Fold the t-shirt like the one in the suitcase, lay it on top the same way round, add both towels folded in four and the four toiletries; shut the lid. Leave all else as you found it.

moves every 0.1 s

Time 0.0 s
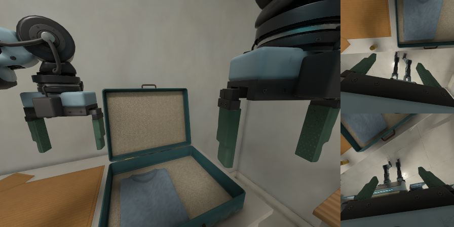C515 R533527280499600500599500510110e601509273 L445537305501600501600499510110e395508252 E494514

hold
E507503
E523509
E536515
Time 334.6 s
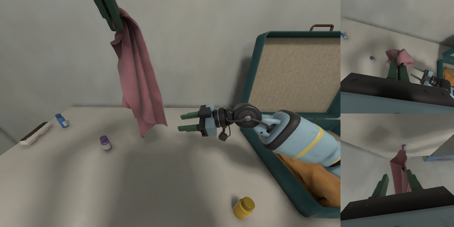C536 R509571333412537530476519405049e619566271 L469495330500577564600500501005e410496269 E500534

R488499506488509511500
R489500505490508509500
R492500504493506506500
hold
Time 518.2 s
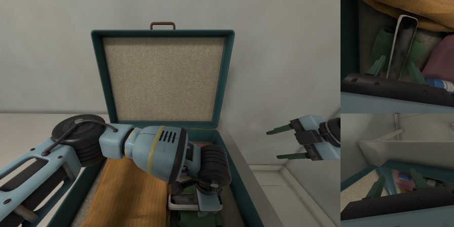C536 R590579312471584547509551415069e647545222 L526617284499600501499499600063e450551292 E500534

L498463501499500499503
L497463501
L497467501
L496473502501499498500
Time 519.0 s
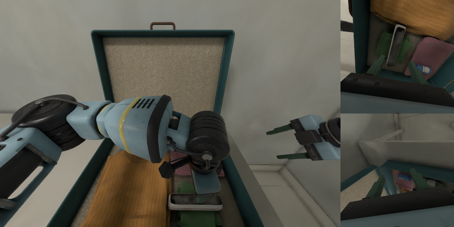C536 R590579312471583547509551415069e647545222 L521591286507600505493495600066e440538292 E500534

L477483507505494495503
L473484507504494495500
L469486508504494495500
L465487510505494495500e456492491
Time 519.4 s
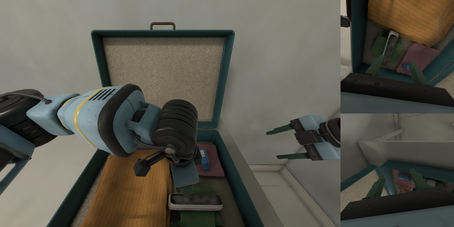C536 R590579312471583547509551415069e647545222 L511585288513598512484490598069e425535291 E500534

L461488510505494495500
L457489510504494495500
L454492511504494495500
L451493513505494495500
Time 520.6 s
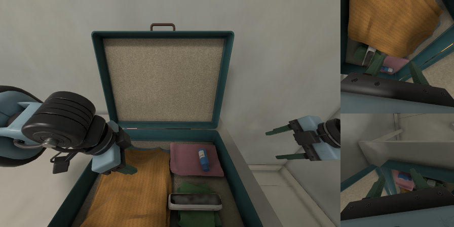C536 R590580312471584547509551415069e647545222 L472579298525592529465481592069e383540271 E500534

hold
R499501499499501502500 L495500503501499499500
R497501497499502504500 L489501507502497497500
R495502495498504506500 L481502511502495495500
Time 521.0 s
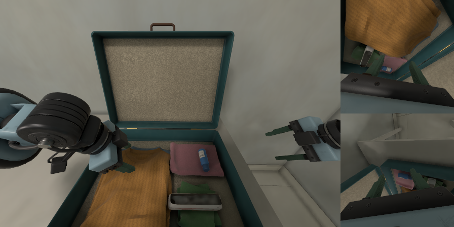C536 R589580312470583547507551414069e647546222 L470579299526591531463480591069e380541269 E500534

R493502493497505507500 L476502514503494494503
R493503493497506508500 L474502515503493493500
R493503494497506509500 L474502515503493493500e479507473
R493503493497505509500 L475502516503493494500e479504473
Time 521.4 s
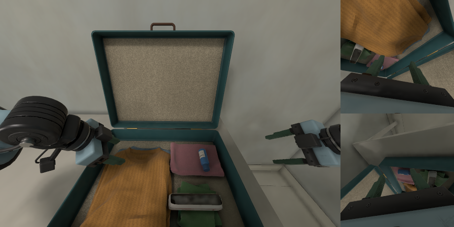C536 R586581309464581546494547412069e648546219 L459579306531587537452480586069e371544258 E500534

R494503493497505508503 L475501516504494494500
R494502494497505508500 L474500516504494494500
R493503493497506509500 L474502516503493493500
R493503493497506509500 L474502516503493493500
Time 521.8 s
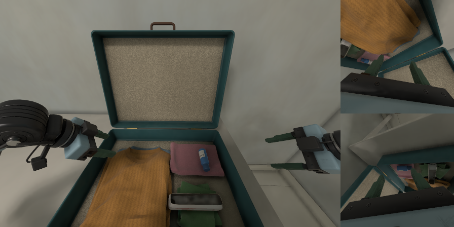C536 R584582306457578545481541411072e648547216 L448580312535582545442481579072e364546247 E500534

R493503493497505508500 L474502515504493494500
R494503494497505508500 L474502516504493494500
R494503494497505508500 L474502516503493493500
R493503494497506509500 L474502516503493493500
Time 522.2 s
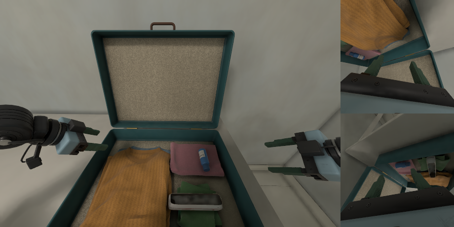C536 R580583302451574545468533411072e648548213 L435580320538575554431484571072e360548237 E500534

R493502494497506509500 L474502515503493494503
R494502493497505508500 L474501515503493494500
R493503493497505508500 L474501516504494493500
R493503494497506509500 L473502516504494493500
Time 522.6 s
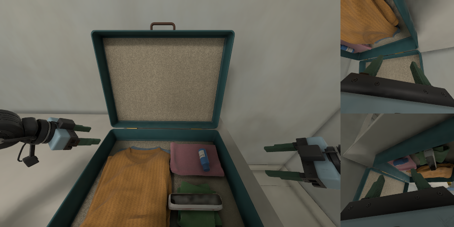C536 R578584300446570546456524413072e648549209 L424581327540568561424488563075e358549230 E500534

R494503494497506509503 L473502516503493494500
R494503494497505508500 L474501516503493494500
R494502494497505508500 L474501516503493493500
R493502494497505508500 L473502515504493493500
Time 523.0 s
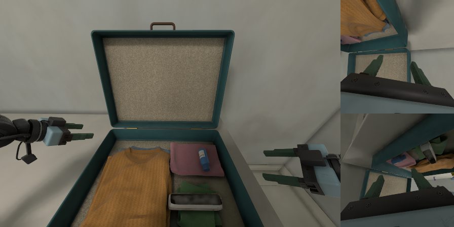C536 R575585297441565548447513416075e648549205 L412582333540561568416493554075e357550226 E500534

R493503493497505508500 L473502515504493494500
R494503494497506509500e499504491 L473501516503493494500
R494502494497506508500e499505491 L474501515503493494500e500500499
R495502495498504507500 L479501512503495495500
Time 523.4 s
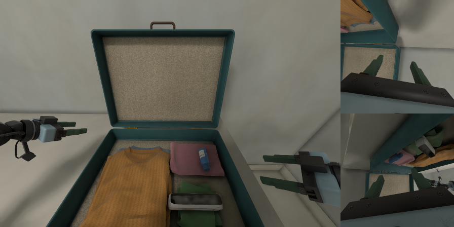C536 R572586294437560550439503420075e648551202 L401582340538554575411498546075e357550225 E500534

R497500497499503505500 L485500509502496496500
R498502498 L492503504
hold
R500500500
hold
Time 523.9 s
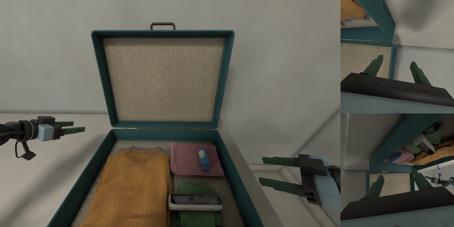C536 R572586294436558551438500422075e648551200 L398583341537552577410500544075e357550225 E500534

hold
B500501500
B499502500
B499504500
L500500500 B499506500
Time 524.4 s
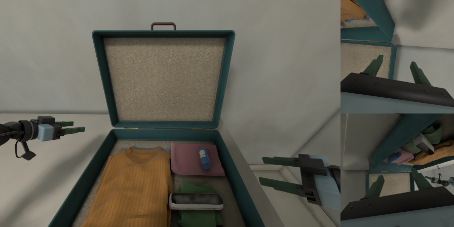C536 R572586294436558551438500422075e648551200 L398582341537552577410500543075e357550225 E500534

B498509500
B497510500
B497512500
B497513500
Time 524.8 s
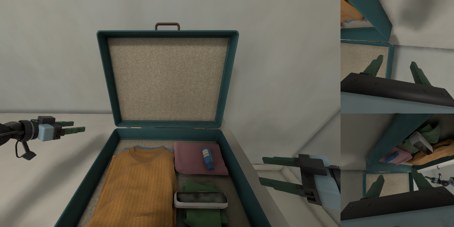C536 R572586294436558551438500422075e648551201 L398582341537552577410500544075e357550225 E500534

B497515500
B496517500
B496519500
B495520500
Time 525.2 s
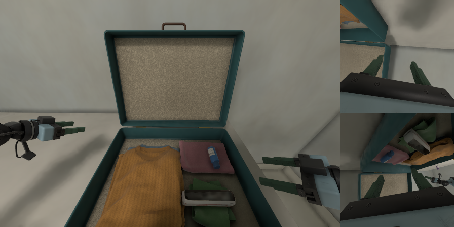C536 R572586294436558551438500422075e649551201 L398582341537552577410500544075e358550225 E500534

B495521500
B494523500
B494525500
L499500500 B494526500
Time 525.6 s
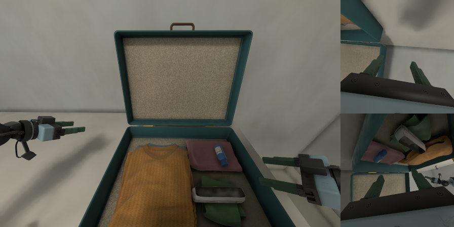C536 R572586294436558551438500422075e649551201 L398582341537552577410500543075e358550225 E500534

B494527500
B493529500
B493530501
B493531501
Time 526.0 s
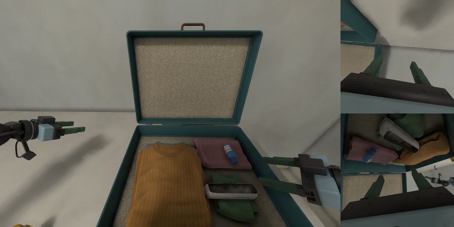C536 R572586294436558551438500422075e649551201 L398582341537552577410500544075e358550226 E500534

B492533500
B492534500
B492535500
B492535500
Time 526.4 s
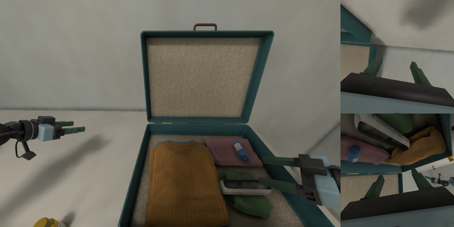C536 R572586294436558551438500422075e650551201 L398582341537552577410500544075e359550225 E500534

B491536500
B491537500
B491539500
B491539500
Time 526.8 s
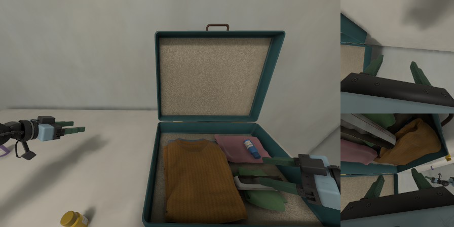C536 R572586294436558551438500422075e650551201 L398582341537552577410500543075e359550226 E500534

B490539500
B490540500
B491541500
B491541501
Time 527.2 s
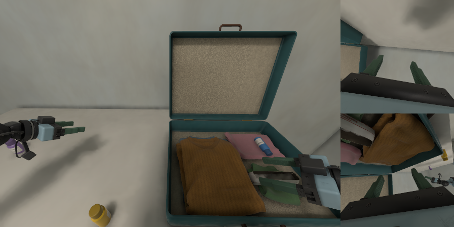C536 R572586294436558551438500422075e650551201 L398582341537552577410500543075e359550226 E500534

B490541501
B490541500
L500499499501500500500 B490541500
L500500500 B490541500
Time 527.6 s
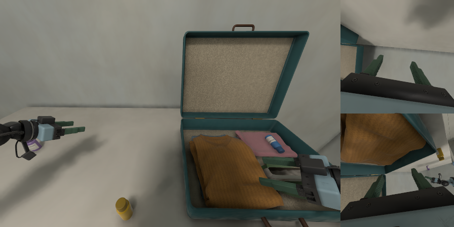C536 R572586294436558551438500422075e650551201 L398582341537552577410500543075e359550226 E500534

B490541500
B491542500
B491541500
B490541500
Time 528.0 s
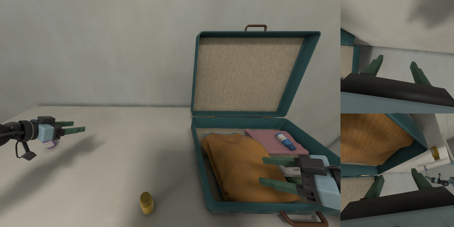C536 R572586294436558551438500422075e650551201 L398583341537552577410500544075e359550225 E500534

B490540500
B490540500
B491540500
B491539500
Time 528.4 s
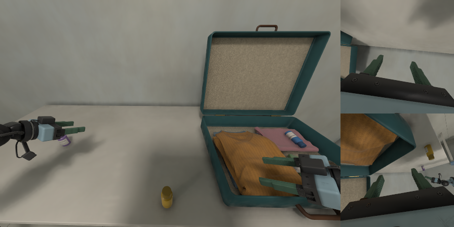C536 R572586294436558551438500422075e650551201 L398582341537552577410500544075e359550225 E500534

B491538501
B491537501
B491537500
B492536500
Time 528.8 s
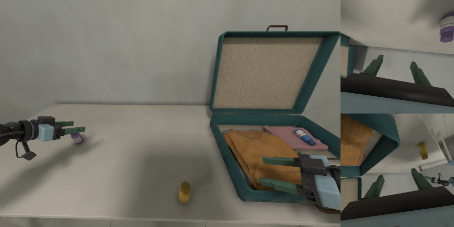C536 R572586294436558551438500422075e650551201 L398582341537552577410500544075e359550225 E500534

B492535500
B492534500
B492533500
B492531500
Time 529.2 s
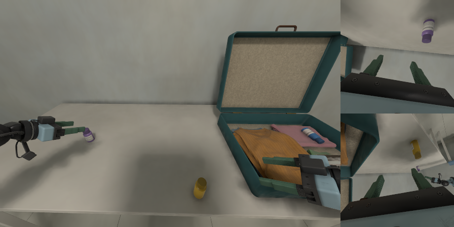C536 R572586294436558551438500422075e649551201 L398582341537552577410500544075e358550225 E500534

B493530500
B493529500
B494528500
B494526500
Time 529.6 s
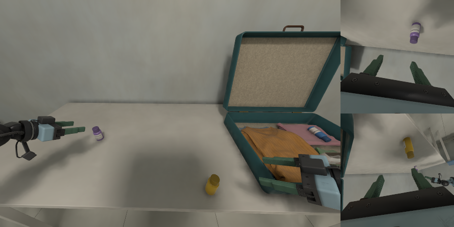C536 R572586294436558551438500422075e648551200 L398582341537552577410500544075e357550225 E500534

B494525500
B494523500
B495522500
B495520500
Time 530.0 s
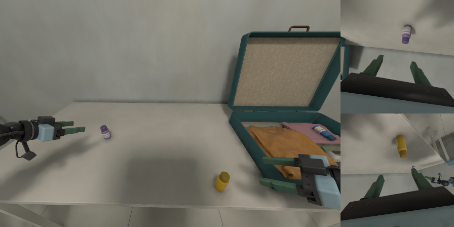C536 R572586294436558551438500422075e648551200 L398582342537552577410500544075e357550225 E500534

B496519500
B496517500
B496515501
B497513501
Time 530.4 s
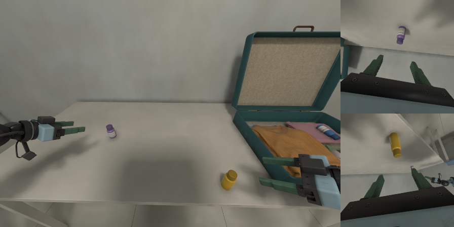C536 R572586294436558551438500422075e649551200 L398583341537552577410500544075e358550225 E500534

B497512500
B498510499
B498508500
B499506500
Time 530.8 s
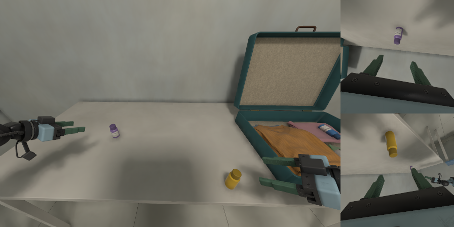C536 R572586294436558551438500422075e648551200 L398583341537552577410500544075e357550225 E500534

B499505500
hold
hold
hold
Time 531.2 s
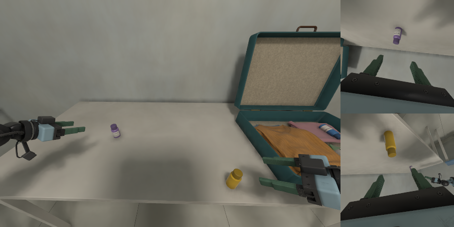C536 R572586294436558551438500422075e648551200 L398583341537552577410500544075e357550225 E500534

L501501501
R501502500 L502505502
R501504500 L503510505
R503508499501499501500 L506516509501501500500
